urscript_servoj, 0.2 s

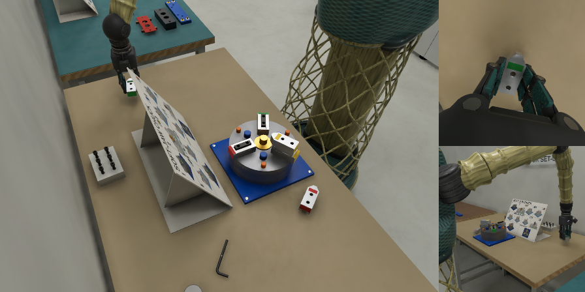R joints 115 31 14 83 137 38 134, 814 -425 66, 1 1 -100, -86 51 0, 34. Torso joints 803. Base. Camera 1217 495 832, -44 -47 -76, -74 68 1
servoj([2.0011, 0.5339, 0.2468, 1.4554, 2.3877, 0.6632, 2.3432])
rq_move(178)
set_torso([0.803])
set_base([0.000, 0.000, 0.0000])

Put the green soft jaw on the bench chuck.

servoj([2.0711, 0.5178, 0.2514, 1.6082, 2.2817, 0.6327, 2.2225])
rq_move(201)
